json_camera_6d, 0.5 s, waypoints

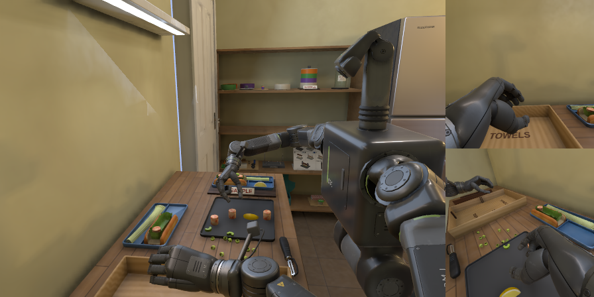R 43 184 1044, 36 84 -41, -87 15 -48, 23, tips 15 21 124, 15 73 125, 6 43 74, -10 41 66, -22 39 60. L -118 254 611, -54 41 74, 81 50 31, 29, tips 15 -25 125, 21 -69 126, 4 -69 125, -12 -70 121, -27 -72 109. Base. Camera 1404, -2 -97 -26
{"right": {"position": [0.043, 0.184, 1.044], "rotation": [0.340, -0.526, -0.780, -0.867, 0.146, -0.477], "gripper": 0.023, "thumb": [0.015, 0.021, 0.124], "index": [0.015, 0.073, 0.125], "middle": [0.006, 0.043, 0.074], "ring": [-0.010, 0.041, 0.066], "little": [-0.022, 0.039, 0.060]}, "left": {"position": [-0.118, 0.254, 0.611], "rotation": [0.242, -0.765, 0.597, 0.807, 0.501, 0.314], "gripper": 0.029, "thumb": [0.015, -0.025, 0.125], "index": [0.021, -0.069, 0.126], "middle": [0.004, -0.069, 0.125], "ring": [-0.012, -0.070, 0.121], "little": [-0.027, -0.072, 0.109]}, "base": [0.000, 0.000, 0.000]}

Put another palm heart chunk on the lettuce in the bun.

{"right": {"position": [0.132, 0.175, 1.089], "rotation": [0.475, -0.553, -0.684, -0.727, 0.191, -0.659], "gripper": 0.023, "thumb": [0.015, 0.020, 0.124], "index": [0.015, 0.073, 0.125], "middle": [0.006, 0.044, 0.073], "ring": [-0.010, 0.041, 0.065], "little": [-0.021, 0.039, 0.060]}, "left": {"position": [-0.117, 0.254, 0.611], "rotation": [0.241, -0.764, 0.598, 0.807, 0.500, 0.314], "gripper": 0.029, "thumb": [0.015, -0.025, 0.125], "index": [0.021, -0.069, 0.125], "middle": [0.004, -0.068, 0.125], "ring": [-0.012, -0.069, 0.121], "little": [-0.027, -0.072, 0.109]}, "base": [0.000, 0.000, 0.000]}
